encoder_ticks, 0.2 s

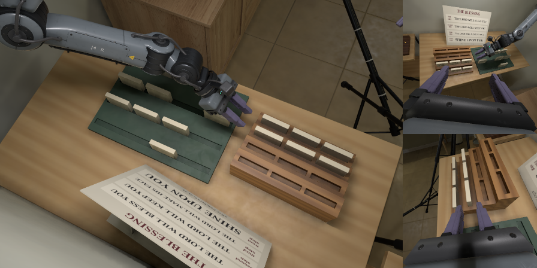R joints -15 40 -49 104 20 -25 -152, 350 -167 132, 70 25 -67, 35 -94 1, 32. L joints 60 57 -72 108 -52 20 -131, 438 115 407, -5 -78 -63, -100 2 5, 94. Torso joints 756. Base. Camera 587 -453 998, -30 19 -94, 66 75 -6
1882,2506,1492,3235,2272,1765,318,32,2726,2702,1227,3280,1461,2276,556,94,756,0,0,2048

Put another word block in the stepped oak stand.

1814,2554,1480,3262,2325,1819,312,32,2727,2701,1227,3280,1461,2276,556,94,756,0,0,2048
